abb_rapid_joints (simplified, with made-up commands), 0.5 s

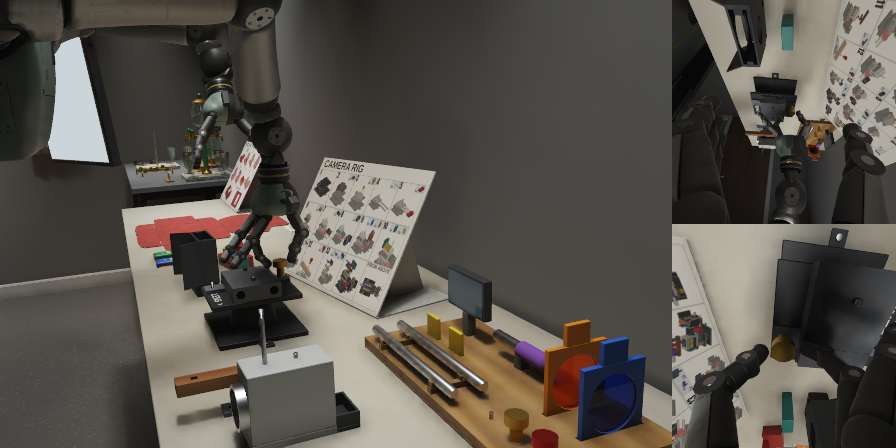R joints 97 -14 -123 75 -58 15 -10, 485 117 100, -1 0 -100, -98 -19 1, 33, tips 0 -26 145, 23 101 130, 0 25 146, -23 103 129. L joints -37 107 32 109 -63 35 -54, 452 354 279, -1 -48 -88, 100 0 -1, 126, tips 0 76 145, 23 -74 147, 0 -74 147, -23 -74 147. Torso joints 877. Base. Camera 207 -990 406, 33 92 -21, 94 -35 -5
T_ROB_R: MoveAbsJ [96.6,-14.1,-122.6,74.9,-58.2,14.9,-9.7], v10, fine, tool0;
T_ROB_R: g_MoveTo 33.1;
T_ROB_R: Set_thumb [0.0,-26.1,144.8];
T_ROB_R: Set_index [23.0,101.3,130.5];
T_ROB_R: Set_middle [0.0,24.7,146.3];
T_ROB_R: Set_ring [-23.0,102.6,129.0];
T_ROB_L: MoveAbsJ [-36.9,107.4,31.8,108.8,-62.9,35.1,-53.5], v10, fine, tool0;
T_ROB_L: g_MoveTo 126.1;
T_ROB_L: Set_thumb [0.0,75.7,144.9];
T_ROB_L: Set_index [23.0,-74.1,146.5];
T_ROB_L: Set_middle [0.0,-74.1,146.5];
T_ROB_L: Set_ring [-23.0,-74.1,146.5];
Set_torso [877.0];
Set_base [0.0,0.0,0.0];

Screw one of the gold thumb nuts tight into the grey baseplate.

T_ROB_R: MoveAbsJ [96.6,-14.2,-122.4,74.8,-58.4,14.9,-9.1], v10, fine, tool0;
T_ROB_R: g_MoveTo 23.9;
T_ROB_R: Set_thumb [0.0,-22.3,144.8];
T_ROB_R: Set_index [23.0,102.5,129.6];
T_ROB_R: Set_middle [0.0,18.9,146.2];
T_ROB_R: Set_ring [-23.0,102.5,129.2];
Set_base [0.0,0.2,0.0];
